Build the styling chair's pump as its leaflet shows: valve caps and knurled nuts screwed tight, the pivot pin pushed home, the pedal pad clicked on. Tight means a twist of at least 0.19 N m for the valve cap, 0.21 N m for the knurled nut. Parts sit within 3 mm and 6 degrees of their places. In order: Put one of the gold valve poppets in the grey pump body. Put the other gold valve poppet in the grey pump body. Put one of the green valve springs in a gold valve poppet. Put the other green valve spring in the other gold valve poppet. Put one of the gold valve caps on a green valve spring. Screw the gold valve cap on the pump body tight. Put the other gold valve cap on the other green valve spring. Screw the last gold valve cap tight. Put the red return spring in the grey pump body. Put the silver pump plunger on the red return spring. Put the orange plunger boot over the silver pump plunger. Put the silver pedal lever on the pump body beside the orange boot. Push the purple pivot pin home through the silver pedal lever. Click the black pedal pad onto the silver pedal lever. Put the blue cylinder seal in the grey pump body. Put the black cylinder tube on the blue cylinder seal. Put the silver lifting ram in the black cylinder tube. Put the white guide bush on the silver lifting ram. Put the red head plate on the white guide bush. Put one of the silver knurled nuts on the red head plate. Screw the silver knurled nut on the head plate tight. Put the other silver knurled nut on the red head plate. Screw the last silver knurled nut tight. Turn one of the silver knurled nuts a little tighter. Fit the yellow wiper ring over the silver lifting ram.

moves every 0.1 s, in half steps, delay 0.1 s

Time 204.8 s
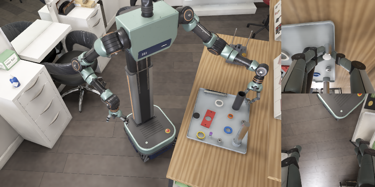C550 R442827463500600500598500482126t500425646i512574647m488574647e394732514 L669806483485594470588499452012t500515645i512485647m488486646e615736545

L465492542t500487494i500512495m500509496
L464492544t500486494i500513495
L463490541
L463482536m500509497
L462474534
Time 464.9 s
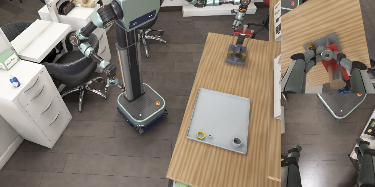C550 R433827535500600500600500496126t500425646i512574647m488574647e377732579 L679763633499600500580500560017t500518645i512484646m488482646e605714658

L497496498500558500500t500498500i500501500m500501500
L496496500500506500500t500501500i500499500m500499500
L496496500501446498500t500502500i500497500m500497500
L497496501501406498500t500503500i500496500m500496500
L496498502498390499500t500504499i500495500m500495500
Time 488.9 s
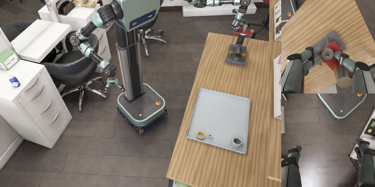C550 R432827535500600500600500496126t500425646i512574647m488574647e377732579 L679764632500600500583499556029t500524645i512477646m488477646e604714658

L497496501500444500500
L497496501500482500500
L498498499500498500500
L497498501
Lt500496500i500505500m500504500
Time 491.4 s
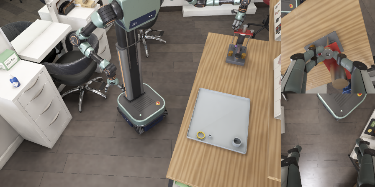C550 R433827535500600500600500496126t500425646i512574647m488574647e377732579 L679764632500600500579500561016t500518644i512483647m488486645e604714658

L496496502501526498500
L496496502500524500500i500524490m500513494
L496496502500518500500
L496496502500514500500
L496496502501512498500
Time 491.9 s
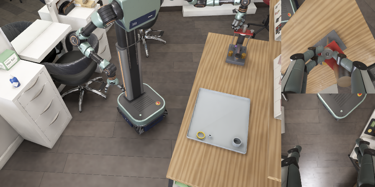C550 R433827535500600500600500496126t500425646i512574647m488574647e377732579 L679764632500600500589500545015t500517644i512482647m488487645e604714658

L496496502501510498500
L495496504500510500500
L495496504500510500500
L495496504500510500500
L495496504500510500500
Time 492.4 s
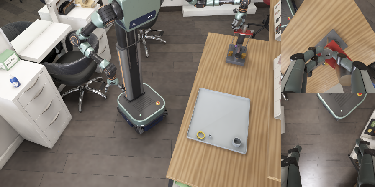C550 R433827535500600500600500496126t500425646i512574647m488574647e377732579 L680764632500600500593500537015t500517644i512482647m488487645e604714658

L495496504500510500500
L495496504500510500500
L495496504501510498500
L496496502500500500500
hold
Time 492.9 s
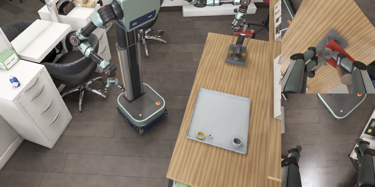C550 R433827535500600500600500496126t500425646i512574647m488574647e377732579 L680764632500600500596500530015t500517644i512482647m488487645e604714658

hold
Li500524489m500512495
hold
Lt500480491i500521491m500510496
L496496502500500500500t500491497i500509497m500504499
Lt500501500i500499500m500499500
Lt500502500i500498500m500498500
L496496502t500503500i500497500m500497500
L496480502t500503500i500497500m500497500
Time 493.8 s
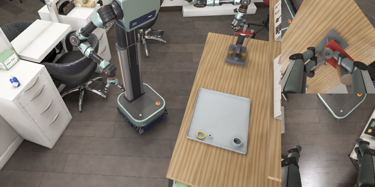C550 R432827535500600500600500496126t500425646i512574647m488574647e377732579 L679764632500600499595500532020t500520645i512480647m488485646e605714658

L497462501t500505500i500496500m500493500
L497456501501494498500m500492500
L496464500500486500500m500494501
L496466500500468500500
L497466501500448500500
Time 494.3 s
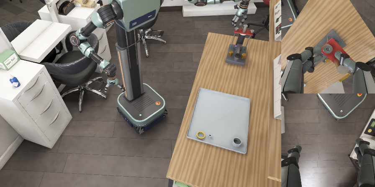C550 R432827535500600500600500496126t500425646i512574647m488574647e377732579 L679755632500600500592500539031t500525645i512476647m488476646e605712658

L499464502500436500500
L499462502500430500500t500500501
L497466501500440500500
L496476500500458500500
L496486500500476500500
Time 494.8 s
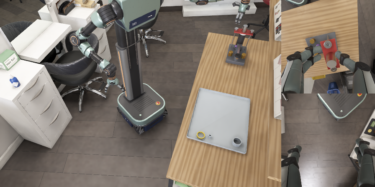C550 R432827535500600500600500496126t500425646i512574647m488574647e377732579 L679747632500600500558500582032t500525646i512476647m488476647e607709658

hold
hold
hold
B502500501
B511499505
B525498510
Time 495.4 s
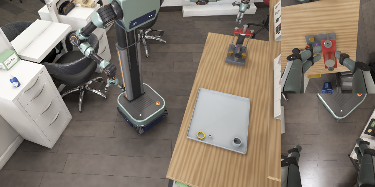C550 R433827535500600500600500496126t500425646i512574647m488574647e377732579 L679746632500600500552500586032t500525646i512476647m488476647e607708658

L503500495500500500500 B540498516
B551498521
B558498524
L504502493 B561497525
B558497524
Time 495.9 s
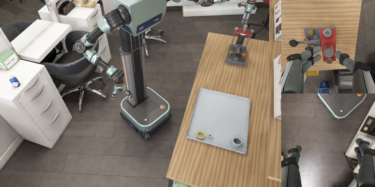C550 R451827515500600500600500503126t500425646i512574647m488574647e393732555 L691746627500600500546500589032t500525646i512476647m488476647e617708648

B551498522
B543498519
B529498513
B515499506
hold
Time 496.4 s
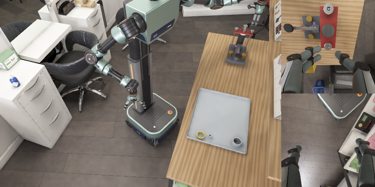C550 R474827492499600500600500510126t500425646i512574647m488574647e412732529 L705746622500600500540500592032t500525646i512476647m488476647e629708639

hold
hold
hold
hold
hold
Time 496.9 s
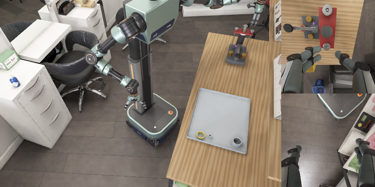C550 R473827493500600500599500510126t500425646i512574647m488574647e413732528 L704746623501600500539500592032t500525646i512476647m488476647e629708638

hold
hold
hold
L496502502500486500500
L498510499500468500500
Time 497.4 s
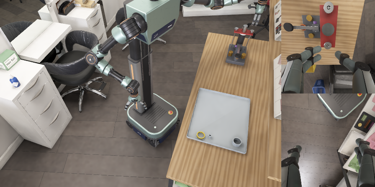C550 R474827492500600500599500510126t500425646i512574647m488574647e413732528 L705746622500600500540500592032t500525646i512476647m488476647e630708638

L499516497500450500500
L498520499500438500500
L497522501500430500500
L497524501500426500500
L497524501500430500500
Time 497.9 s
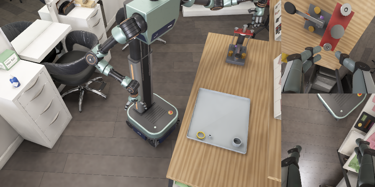C550 R474827492500600500599500510126t500425646i512574647m488574647e413732528 L705751622500600500493500600032t500525646i512476647m488476647e629710637

L497522501501434498500
L497516501501448498500
L497510501500462500500
L498504499500480500500
hold
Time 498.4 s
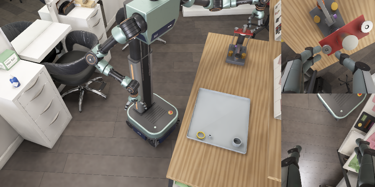C550 R474827492500600500599500510126t500425646i512574647m488574647e413732528 L705757622500600501443499582032t500525646i512476647m488476647e628712637

hold
hold
L496510502498500499500
L497524501
L497528501
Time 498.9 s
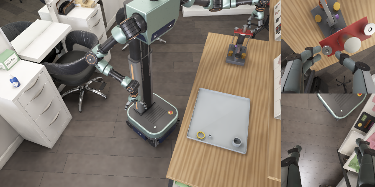C550 R474827492500600500599500510126t500425646i512574647m488574647e413732528 L705759622500600500440500580032t500525646i512476647m488476647e628712637

L497524501
L497512501
R498500499
hold
hold
Lt500495500i500505500m500504500
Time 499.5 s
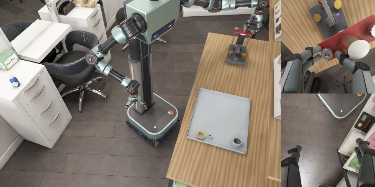C550 R474827492500600500599500510126t500425646i512574647m488574647e413732528 L705763622500600500440500580032t500525646i512476647m488476647e627714637

Lt500494500i500506500m500505500
Lt500494500m500505500
Lt500494500i500506500m500505500
Lt500494500i500506500m500500499
Lt500499499i500502499m500501499
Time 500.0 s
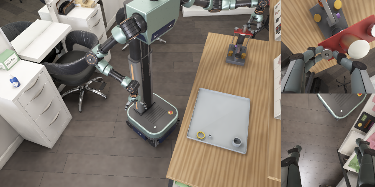C550 R474827492500600500599500510126t500425646i512574647m488574647e413732528 L705763622500600500440500580020t500518646i512482647m488480647e627714637

Lt500490495i500508496m500508497
L497498501t500481491i500515494m500516495
Li500516494m500516495
L497496501500510500500
L497496501500522500500t500481491m500515495
L497496501500528500500t500479490i500517493m500517494
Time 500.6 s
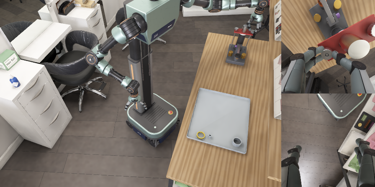C550 R474827492500600500599500510126t500425646i512574647m488574647e413732528 L705764622500600500443500582016t500516645i512483646m488482646e627714637

L497496501500530500500t500476488i500519492m500519493
L497496501500530500500i500520491
L497496501500528500500
L498496499500528500500
L498496499500528500500
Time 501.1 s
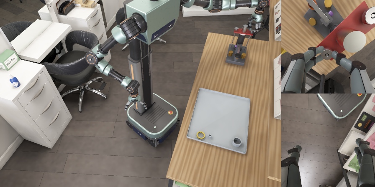C550 R474827492500600500599500510126t500425646i512574647m488574647e413732528 L706764622500600500466500594016t500516645i512483646m488482646e628714637

L497496501500528500500
L498496499500528500500
L498496499500530500500
L498496499500530500500
L498496499500528500500
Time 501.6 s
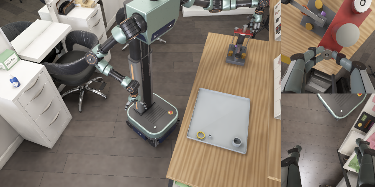C550 R474827492500600500599500510126t500425646i512574647m488574647e413732528 L706764622500600500491500600016t500516645i512483646m488482646e628714636

L498496499500528500500
L497496498500528500500
L497496498500528500500
L498496499500522500500
L497496498500516500500
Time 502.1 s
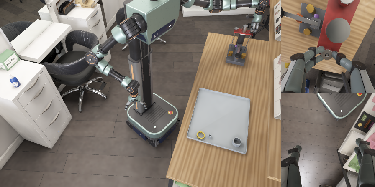C550 R474827492500600500599500510126t500425646i512574647m488574647e413732528 L706764622499600500516500599016t500516645i512483646m488482646e628714635

L497496498501512498500
L497496498500510500500
L497496498500510500500
L497496498500500500500
hold
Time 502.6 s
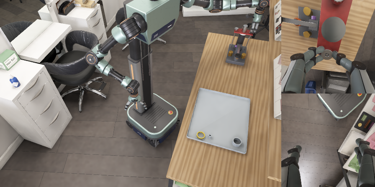C550 R474827492500600500599500510126t500425646i512574647m488574647e413732528 L706764622499600500526500596016t500516645i512483646m488482646e628714635

hold
hold
hold
L497496498501500498500t500480491i500516494m500515495
Lt500492497i500506498m500506498
L498496499500502500500t500501500i500499500m500499500
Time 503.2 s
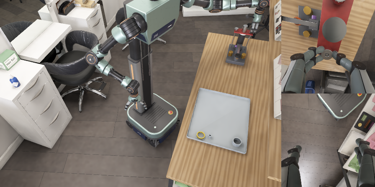C550 R474827492500600500599500510126t500425646i512574647m488574647e413732528 L706764622500600500523500597016t500516645i512483646m488482646e628714636

L497494501t500502500i500498500m500498500
L497476501t500503500i500497500m500497500
L497458501500502500500t500499500i500500499m500500499
L497458501500506500500t500504500i500496500m500496500
L495470501500510500500t500513500i500488500m500488500
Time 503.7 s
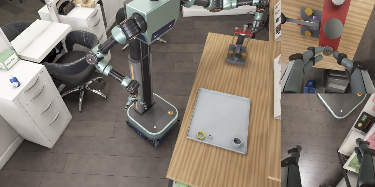C550 R474827492500600500599500510126t500425646i512574647m488574647e413732528 L706758622500600500525500597022t500519645i512481646m488480646e629712636

L497482501500520500500t500519500i500482501m500482501
L497488501500530500500m500486501
L497492501500536500500m500492500
L497492501500538500500i500496500
L497492501500538500500
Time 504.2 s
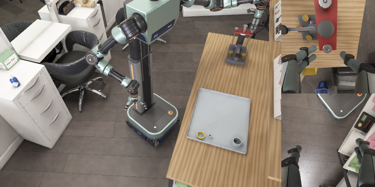C550 R474827492500600500599500510126t500425646i512574647m488574647e413732528 L706755622500600500548500588057t500538645i512464647m488463647e629711636

L496492500500538500500
L496492500500534500500
L495494497500528500500
L485496489500518500500
L472496480500510500500
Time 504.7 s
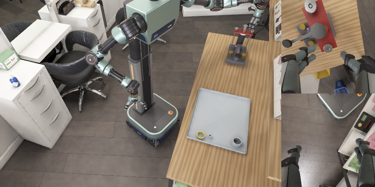C550 R474827492500600500599500510126t500425646i512574647m488574647e413732528 L705754622499600500572500569058t500538645i512463647m488462646e629711636

L455498463
L433504443
L420506434498500499500
L413508427
L413508427
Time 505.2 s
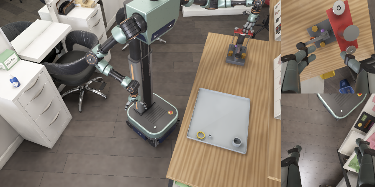C550 R474827492500600500599500510126t500425646i512574647m488574647e413732528 L690755608501600500574499567059t500539645i512463647m488462646e623714646

L416508429
L435504444
L456502461
L477502480
L491500495
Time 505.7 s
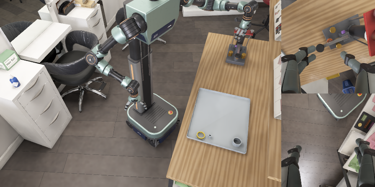C550 R474827492500600500599500510126t500425646i512574647m488574647e413732528 L673757593500600500574500567059t500539645i512463647m488462646e619718648

L497498501
hold
hold
B501495494
B504486483
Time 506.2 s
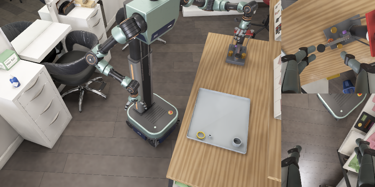C550 R474827492500600500600500510126t500425646i512574647m488574647e413732528 L673757593500600500574500567059t500539645i512463647m488462646e619718648

B507475470
B509466459
B510457448
B511450440
B512444431
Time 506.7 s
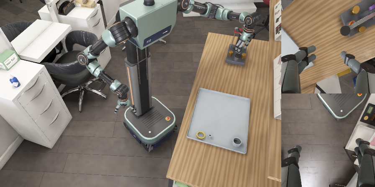C550 R452827482500600500600500495126t500425646i512574647m488574647e400732526 L664757553500600500583500555059t500539645i512463647m488462646e619719621

B513440427
B513438425
B514436422
B513437422
B513439425
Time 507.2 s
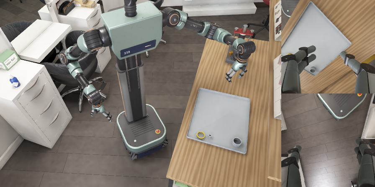C550 R408827474500600500595500468126t500425646i512574647m488574647e370732531 L631757483500600500595500530059t500539645i512463647m488462646e607718562

B512443431
B511450439
B510458448
B508467458
B506476470
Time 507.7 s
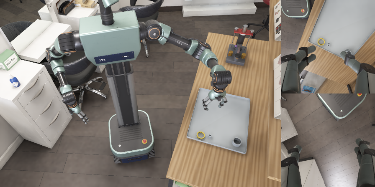C550 R368828476500600500585500447126t500425646i512574647m488574647e344732541 L587756434500600500600500508059t500539645i512463647m488462646e582718514

B504486482
hold
hold
hold
hold
